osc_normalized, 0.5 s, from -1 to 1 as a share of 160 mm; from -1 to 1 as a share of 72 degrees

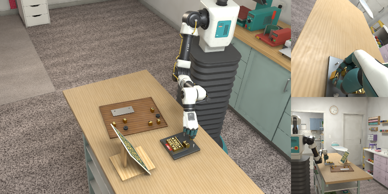R 546 -326 55, 1 1 -100, 99 -12 0, 7, tips 15 30 124, 16 61 126, 6 44 69, -10 40 61, -21 39 55. Base. Camera 1614 -880 1204, -76 21 -61, 23 97 4

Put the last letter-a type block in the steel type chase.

[-0.028, -0.093, 0.128, -0.001, 0.003, -0.402, 1.00, 0.000, 0.000, 0.000, 0.000, 0.000, 0.000, 0.001, 0.001, -0.018, 0.001, 0.006, -0.015, -0.003, 0.008, -0.013, 0.000, 0.000, 0.000]
